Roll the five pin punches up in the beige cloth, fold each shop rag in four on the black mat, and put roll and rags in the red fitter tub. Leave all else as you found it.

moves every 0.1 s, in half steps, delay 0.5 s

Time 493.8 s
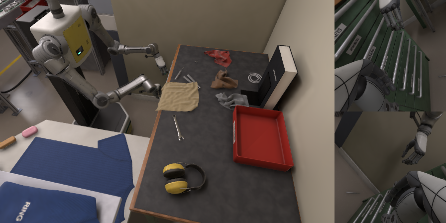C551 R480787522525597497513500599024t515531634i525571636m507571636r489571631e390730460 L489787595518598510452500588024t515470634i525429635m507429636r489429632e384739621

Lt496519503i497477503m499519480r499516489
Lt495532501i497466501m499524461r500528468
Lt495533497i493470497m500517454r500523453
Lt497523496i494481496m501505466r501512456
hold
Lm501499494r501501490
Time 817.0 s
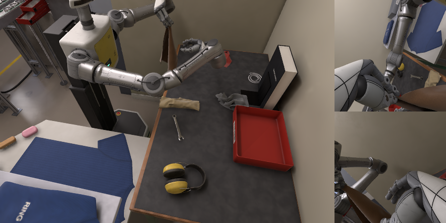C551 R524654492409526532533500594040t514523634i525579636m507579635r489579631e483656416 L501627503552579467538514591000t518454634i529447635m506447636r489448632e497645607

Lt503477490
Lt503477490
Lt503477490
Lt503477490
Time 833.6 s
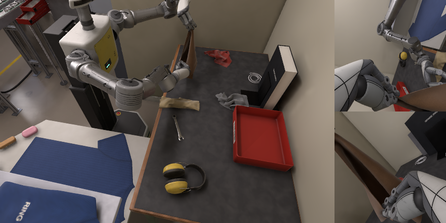C551 R521685493492521597600500508000t517542635i526551635m506551635r489551631e462631378 L532630497552579468536513592000t518454634i529447635m506447636r489448632e502650598

Rt503527489 Lt503477490
Rt503527489 Lt503477490
Rt503527489 Lt503477490
Rt503527489 Lt503477490
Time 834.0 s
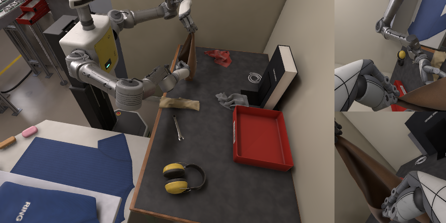C551 R521685493492521597600500508000t517542635i526551635m506551635r489551631e462631378 L533633496551581470535513593000t518454634i529447635m506447636r489448632e502651598

Rt503527489 Lt503477490
R498498501t503527489 L498498501t503477490 B500500499
R501498502t503527489 L499498503t503477490 B499501497
R502498504500498500500t503527489 L500498504500498500500t503477490 B498503495
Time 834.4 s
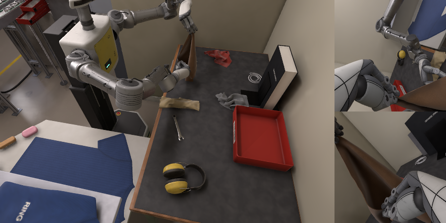C551 R521685493492521597600500508000t517542635i526551635m506551635r489551631e462631378 L533634496550581470535513593000t518454634i529447635m506447636r489448632e502651598

R503498507500496500500t503527489 L502498508500496500500t503477490 B496504493
R504498509500496500500t503527489 L503498512499496498500t503477490 B495504491
R507498510500496500500t503527489 L505498511499496498500t503477490 B495505489
R509498509500496500500t503527489 L507498510500494500500t503477490 B495506487
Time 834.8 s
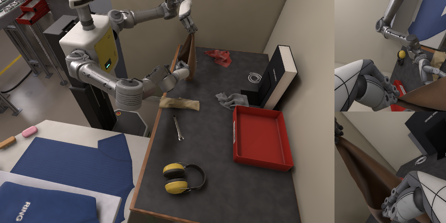C551 R521685493492521597600500508000t517542635i526551635m506551635r489551631e461631378 L533633496550581470535513593000t518454634i529447635m506447636r489448632e503651598

R512498512500494500500t503527489 L511498515500494500500t503477490 B493507485
R511498515500492500500t503527489 L510498517502494499500t503477490 B492508483
R512498517499494498500t503527489 L508498518502492499500t503477490 B492509482
R512498517500494500500t503527489 L509498520500492500500t503477490 B492510480
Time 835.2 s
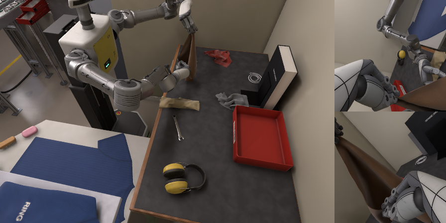C551 R521685493492521597600500508000t517542635i526551635m506551635r489551631e458634379 L533634497551581470535513593000t518454634i529447635m506447636r489448632e503651598

R515498518500492500500t503527489 L512498521500492500500t503477490 B491510479
R517500519500492500500t503527489 L514498520500490500500t503477490 B490510478
R517496519502492499500t503527489 L514498520500490500500t503477490 B490511478
R515496519502492499500t503527489 L513498523499490498500t503477490 B490511477
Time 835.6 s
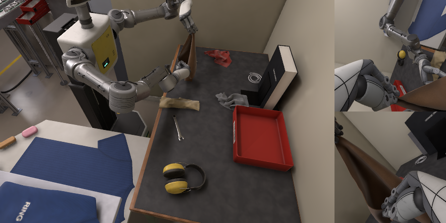C551 R521685493491521597600501509000t517542635i526551635m506551635r489551631e451638381 L533634496551581470535513593000t518454634i529447635m506447636r489448632e504650599

R515498519500492500500t503527489 L513498525499490498500t503477490 B489511476
R516498521500490500500t503527489 L513498523502490499500t503477490 B489511476
R515498519499490498500t503527489 L512496521502492499500t503477490 B490512476
R516500517499492498500t503527489 L514498522500492500500t503477490 B490512476
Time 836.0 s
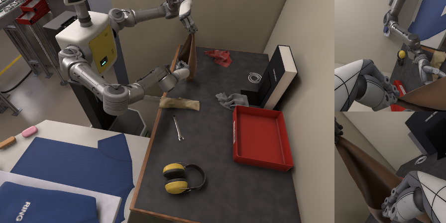C551 R522685493492521597600501509000t517542635i526551635m506551635r489551631e442647383 L533634496550581470534513593000t518454634i529447635m506447636r489448632e506650599

R517498519502492499500t503527489 L517500523500490500500t503477490 B490511477
R516498521502492499500t503527489 L514498522500490500500t503477490 B490510478
R515498518500492500500t503527489 L509496520500492500500t503477490 B490510479
R514496516500494500500t503527489 L508498518500492500500t503477490 B491510479
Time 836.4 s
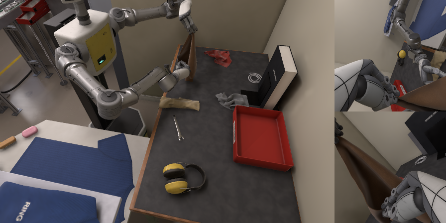C551 R521685493491521597600501509000t517542635i526551635m506551635r489551631e432661388 L533634497551581470535513593000t518454634i529447635m506447636r489448632e508650600

R512496517500494500500t503527489 L510498517501492497500t503477490 B491510480
R511498515500494500500t503527489 L511498515501492497500t503477490 B492509482
R510498513502494499500t503527489 L508498514500494500500t503477490 B493508484
R509498511502494499500t503527489 L506496513500494500500t503477490 B494507486
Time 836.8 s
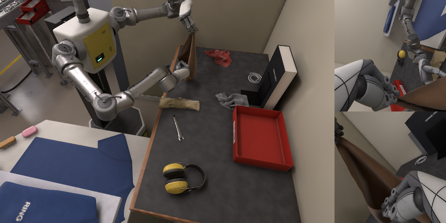C551 R522685493491521597600500509000t517542635i526551635m506551635r489551631e425671396 L534634496550581470535513593000t518454634i529447635m506447636r489448632e510650600

R509498509500496500500t503527489 L505498511500494500500t503477490 B494506487
R506496508500496500500t503527489 L502498510500496500500t503477490 B495505489
R501496506t503527489 L502498508t503477490 B496504492
R502498504499498498500t503527489 L501498506500498500500t503477490 B497503494
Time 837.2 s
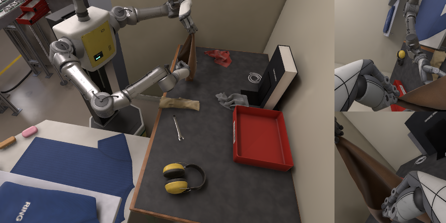C551 R521685493492521597600501508000t517542635i526551635m506551635r489551631e420675403 L533634496551581470535513593000t518454634i529447635m506447636r489448632e512650601

R502498504t503527489 L499498503t503477490 B498502495
Rt503527489 Lt503477490
Rt503527489 Lt503477490
Rt503527489 Lt503477490
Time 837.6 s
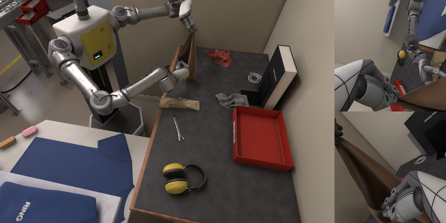C551 R521685493492520598600501508000t517542635i526551635m506551635r489551631e418677408 L533634496550581470535513593000t518454634i529447635m506447636r489448632e513650601

Rt503527489 Lt503477490
Rt503527489 Lt503477490
Rt503527489 Lt503477490
Rt503527489 Lt503477490
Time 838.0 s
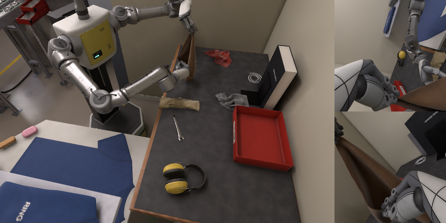C551 R521685493492521597600500508000t517542635i526551635m506551635r489551631e417677409 L533634496550581469535513593000t518454634i529447635m506447636r489448632e513650601

Rt503527489 L497498499t503477490
Rt503527489 Lt503477490
Rt503527489 Lt503477490
Rt503527489 Lt503477490
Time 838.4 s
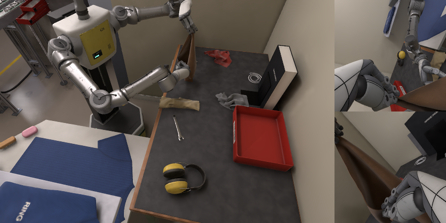C551 R521685493492521597600500508000t517542635i526551635m506551635r489551631e417677409 L533634496550581469535513593000t518454634i529447635m506447636r489448632e513650601

Rt503527489 Lt503477490
Rt503527489 Lt503477490
Rt503527489 Lt503477490
Rt503527489 Lt503477490
Rt503527489 Lt503477490
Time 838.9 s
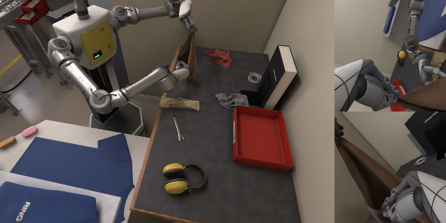C551 R521685493492521597600500508000t517542635i526551635m506551635r489551631e417677409 L533634496550581469535513593000t518454634i529447635m506447636r489448632e513650601

Rt503527489 Lt503477490
Rt503527489 Lt503477490
Rt503527489 Lt503477490
R495494494496500500500t503527489 L497498499t503477490
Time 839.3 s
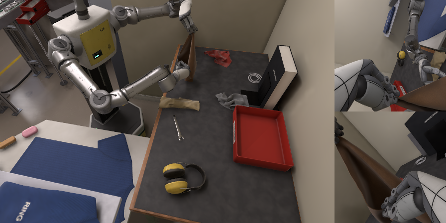C551 R521685493492521597600500508000t517542635i526551635m506551635r489551631e417677409 L533634496550581469535513593000t518454634i529447635m506447636r489448632e513650601

R493490484493502499500t503527489 L502500499501498502500t503477490
R491486476488502499500t503527489 L504502498503496503500t503477490
R488486468482502499500t503527489 L505502498504496505500t503477490
R487480462477502497500t503527489 L509502496505496506500t503477490
R487476457472502497500t503527489 L512504497506494508500t503477490
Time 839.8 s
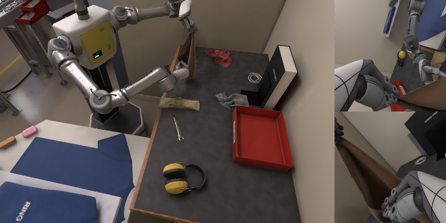C551 R521685492492522597600500508000t517542635i526551635m506551635r489551631e417676409 L533634496550581469535513593000t518454634i529447635m506447636r489448632e513650601

R486474460471502498500t503527489 L512506497506494508500t503477490
R487474466471502498500t503527489 L510506498505494506500t503477490
R488474475471502498500t503527489 L512506497505494506500t503477490
R490474478471504500500t503527489e497422493 L512506497506494508500t503477490e505500487
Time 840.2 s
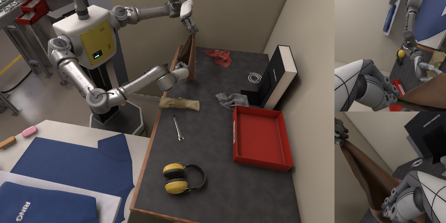C551 R520683487494532595600500506000t517542635i526551635m506551635r489551631e415667403 L535635496548583473533512594000t518454634i529447635m506447636r489448632e513649599

R490474487471506500500t503527489 L513506499506494508500t503477490
R491474495471506500500t503527489 L513506499505494506500t503477490
R489476505473508499500t503526489 L510506498505494506500t503477490
R488474512473510499500t503526489 L510506498506494508500t503477490
